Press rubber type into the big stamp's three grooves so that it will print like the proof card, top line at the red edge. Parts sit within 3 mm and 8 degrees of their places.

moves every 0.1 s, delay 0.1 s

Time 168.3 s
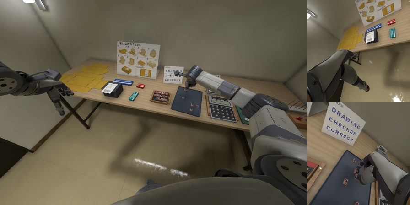C547 R557626401500600500538499593004t515533624i517560625m507544565r491541558l478541553e601578314 L406580326500600500525500403096t515512623i521394624m504394625r487393622l472396602e364571247

R445500487499496501500r499501499
R445500487500496500500
R445500488500496500500e469510514
R445500488500497500500t503517495r500502499
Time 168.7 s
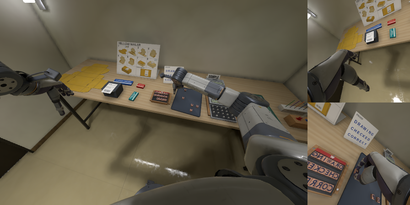C547 R534626396500600500532500595004t515533624i517560625m507545563r490542556l478542551e590581320 L406580326500600500525500403096t515512623i521394624m504394625r487393622l472396602e364571247

R445501487500497500500
R449504488500496500500
R454507490
R466509493500498500500
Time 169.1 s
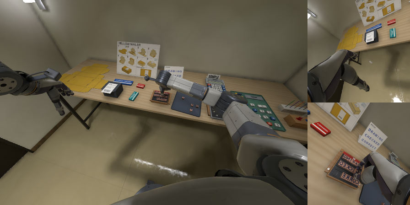C547 R512627391500600500527500596004t516533624i517560625m507545563r490543556l478542551e576584325 L406580326500600500525500403096t515512623i521394624m504394625r487393622l472396602e364571247

R478509495500498500500
R490506497
hold
hold
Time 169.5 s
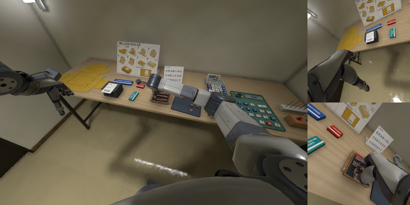C547 R504630389500600500526500597004t516533624i517560625m507545563r490543556l478542551e571585326 L406580326500600500525500403096t515512623i521394624m504394625r487393622l472396602e364571247

hold
hold
R501505500
R502508500
R502508500
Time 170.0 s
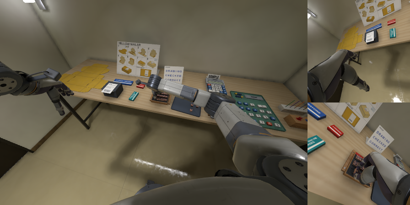C547 R504632389500600500526500597004t516533624i517560625m507545563r490543556l478542551e572586325 L406580326500600500525500403096t515512623i521394624m504394625r487393622l472396602e364571247

R501506500
hold
hold
hold
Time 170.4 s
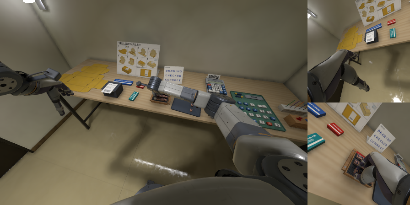C547 R504633389500600500526500597004t516533624i517560625m507545563r490543556l478542551e572586325 L406580326500600500525500403096t515512623i521394624m504394625r487393622l472396602e364571247

Rt501509498i500492498
R500501500t500501500i500499500
Rt500498500i500502500
Rt500496500i500504500
R500499500t500496500i500504500
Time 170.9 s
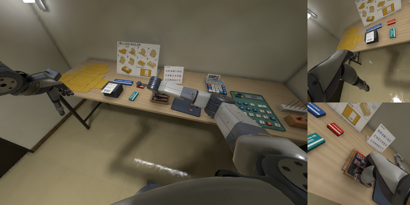C547 R504633389500600500526500597008t516531625i516562626m507545563r490543556l478542551e572586325 L406580326500600500525500403096t515512623i521394624m504394625r487393622l472396602e364571247

R500496500i500503500
R500491500i500503500
R500488498
R499490490m500499504r500499502l500499501
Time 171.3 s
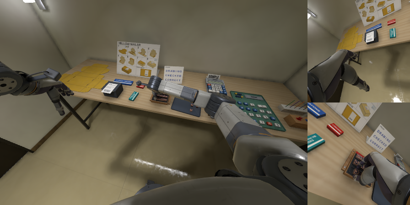C547 R504631389500600500526500597013t516527625i516566626m507545563r490543556l478542551e572585325 L406580326500600500525500403096t515512623i521394624m504394625r487393622l472396602e364571247

R498494483m500500506r500498506l501498505e504504497
R498500486i499501500m500500506r500498504l500498503
R499505493m500500506r500497504l501498506
R499513498m500499505r500498504
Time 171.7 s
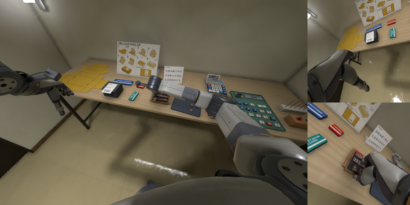C547 R504629384500600500526500597013t516527625i516567626m507544569r490541560l478540555e573587324 L406580326500600500525500403096t515512623i521394624m504394625r487393622l472396602e364571247

R500518500l501499504
R500516499m500500502
Rr500500502l500500501
Rr500501501
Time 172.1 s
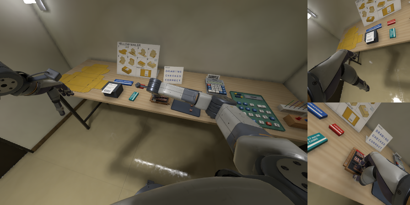C546 R503632385500600503526497597012t516527625i515566625m507543573r490539564l479539559e573588325 L406580326500600501525501403096t515512623i521394624m504394625r487393622l472396602e364572248

Ri500502501r500501501
Rr500501501
hold
Ri500503502
hold
R500512499t499496500i500508502
